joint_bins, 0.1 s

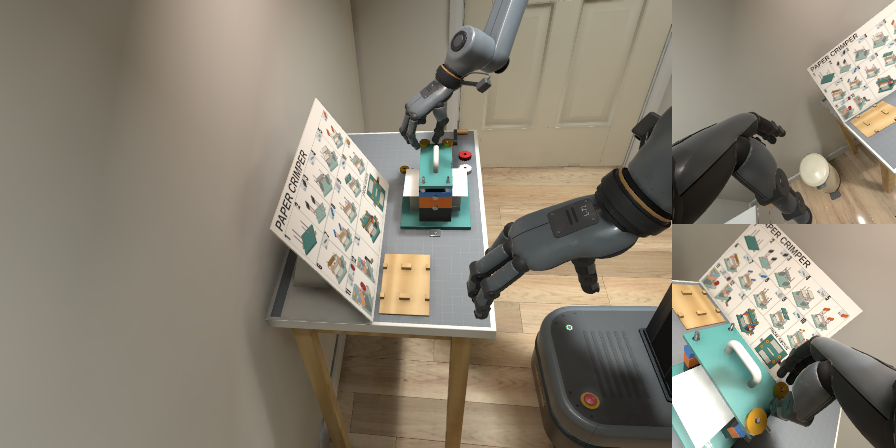R joints 95 68 -128 114 28 -28 94, 579 -170 946, 0 0 -100, 96 28 0, 30, tips 17 23 123, 26 70 124, 6 70 125, -13 40 67. L joints -26 88 39 105 -91 66 -172, 477 426 1160, 0 0 -100, -100 -1 0, 96, tips 17 13 122, 29 -106 123, 6 -107 125, -18 -107 121. Torso joints 728. Base. Camera 604 778 1609, 17 -70 -69, -99 -10 -14

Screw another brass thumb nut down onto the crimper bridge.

141 119 109 115 133 169 100 80 128 128 128 128 128 128 128 128 128 128 128 128 128 128 128 128 128 128 128 255 128 128 128 128 128 128 128 128 128 128 128 128 128 128 128 128
